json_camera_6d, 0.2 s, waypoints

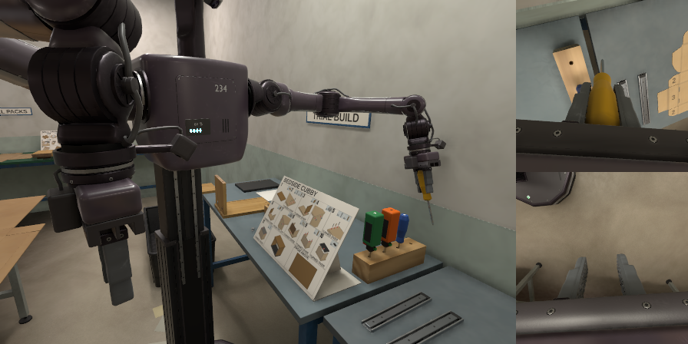R -159 122 297, 0 97 24, 62 19 -76, 36. L 564 58 887, 13 99 -3, 11 -4 -99, 27. Base. Camera 556, 0 -97 -24
{"right": {"position": [-0.159, 0.122, 0.297], "rotation": [0.785, -0.154, 0.600, 0.620, 0.190, -0.761], "gripper": 0.036}, "left": {"position": [0.564, 0.058, 0.887], "rotation": [0.986, -0.124, 0.111, 0.107, -0.040, -0.993], "gripper": 0.027}, "base": [0.000, 0.000, 0.000]}

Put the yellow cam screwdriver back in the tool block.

{"right": {"position": [-0.159, 0.121, 0.297], "rotation": [0.785, -0.155, 0.600, 0.620, 0.189, -0.761], "gripper": 0.036}, "left": {"position": [0.559, 0.079, 0.897], "rotation": [0.976, -0.083, 0.203, 0.207, 0.044, -0.977], "gripper": 0.000}, "base": [0.000, 0.000, 0.000]}
